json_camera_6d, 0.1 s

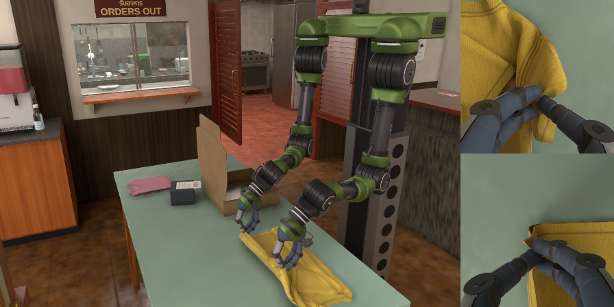R 58 285 1394, -13 95 28, 91 1 41, 0, tips 0 -5 145, 12 4 146, -12 5 146. L 167 334 1115, -13 95 28, -91 -1 -41, 0, tips 0 8 145, 12 -3 147, -12 -4 147. Base. Camera 805, -2 -94 -34
{"right": {"position": [0.058, 0.285, 1.394], "rotation": [-0.393, -0.308, 0.866, 0.910, 0.007, 0.415], "gripper": 0.000, "thumb": [0.000, -0.005, 0.145], "index": [0.012, 0.004, 0.146], "middle": [-0.012, 0.005, 0.146]}, "left": {"position": [0.167, 0.334, 1.115], "rotation": [0.388, 0.311, -0.868, -0.912, -0.006, -0.410], "gripper": 0.000, "thumb": [0.000, 0.008, 0.145], "index": [0.012, -0.003, 0.147], "middle": [-0.012, -0.004, 0.147]}, "base": [0.000, 0.000, 0.000]}

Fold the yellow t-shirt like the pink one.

{"right": {"position": [0.061, 0.283, 1.395], "rotation": [-0.393, -0.307, 0.867, 0.909, 0.017, 0.418], "gripper": 0.000, "thumb": [0.000, 0.023, 0.128], "index": [0.012, -0.018, 0.134], "middle": [-0.012, -0.017, 0.135]}, "left": {"position": [0.172, 0.331, 1.116], "rotation": [0.388, 0.309, -0.868, -0.912, -0.007, -0.410], "gripper": 0.000, "thumb": [0.000, -0.020, 0.128], "index": [0.012, 0.019, 0.133], "middle": [-0.012, 0.019, 0.134]}, "base": [0.000, 0.000, 0.000]}
